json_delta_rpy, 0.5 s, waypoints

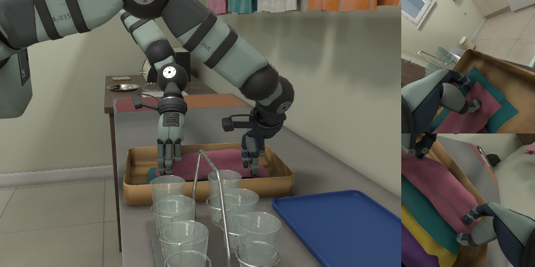R 577 -194 32, 0 -1 -100, 20 98 -1, 30, tips 13 18 104, 20 60 105, 5 61 105, -8 34 56. L 403 -138 32, -1 -1 -100, 27 96 -2, 30, tips 13 -18 104, 20 -61 105, 5 -61 105, -8 -34 55. Base. Camera 245 -889 342, 29 91 -29, 95 -30 0

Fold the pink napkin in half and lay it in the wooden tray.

{"right": {"position": {"x": 0.1, "y": -0.3, "z": -1.5}, "grip": 0.36, "thumb": {"thumb_x": 0.0, "thumb_y": 0.2, "thumb_z": 0.0}, "index": {"index_x": 0.0, "index_y": -0.1, "index_z": 0.7}, "middle": {"middle_x": 0.0, "middle_y": 0.2, "middle_z": 0.1}, "ring": {"ring_x": 0.0, "ring_y": -0.7, "ring_z": 0.0}}, "left": {"position": {"x": -0.8, "y": 0.0, "z": -3.7}, "thumb": {"thumb_x": 0.4, "thumb_y": 0.3, "thumb_z": -0.4}, "index": {"index_x": 0.1, "index_y": -0.2, "index_z": 0.0}, "middle": {"middle_x": 0.0, "middle_y": -0.5, "middle_z": -0.4}, "ring": {"ring_x": 0.0, "ring_y": 0.0, "ring_z": 0.1}}, "base": {"forward": 0.0, "left": 0.1, "turn_left": 0.0}}
